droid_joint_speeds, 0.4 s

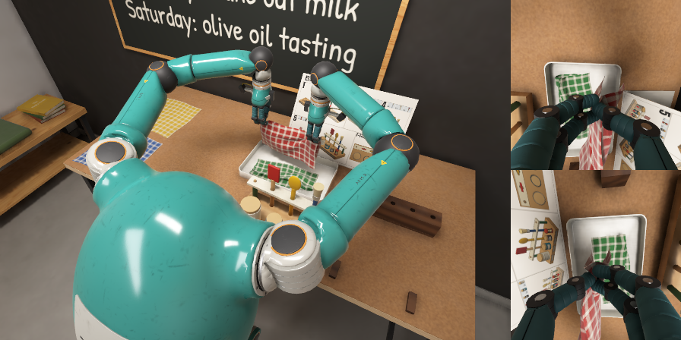R joints 114 48 -70 82 93 -95 -123, 572 -92 196, 10 0 -100, -99 -5 -9, 0, tips 0 -9 143, 12 4 141, -12 0 146. L joints 114 50 -71 84 -86 95 62, 568 104 195, 9 1 -100, 99 4 9, 0, tips 0 4 142, 12 -4 144, -12 -1 146. Torso joints 420. Base. Camera -195 -313 828, 60 36 -71, 51 -86 0

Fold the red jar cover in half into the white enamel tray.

[0.00, 0.00, 0.00, 0.00, 0.00, 0.00, 0.00, 1.00, 0.000, 0.000, 0.000, 0.000, 0.000, 0.000, 0.000, 0.000, 0.000, 0.00, 0.00, 0.00, -0.01, 0.00, 0.00, 0.00, 1.00, 0.000, 0.000, 0.000, 0.000, 0.000, 0.000, 0.000, 0.000, 0.000, 0.000, -0.008, 0.098, 0.000]
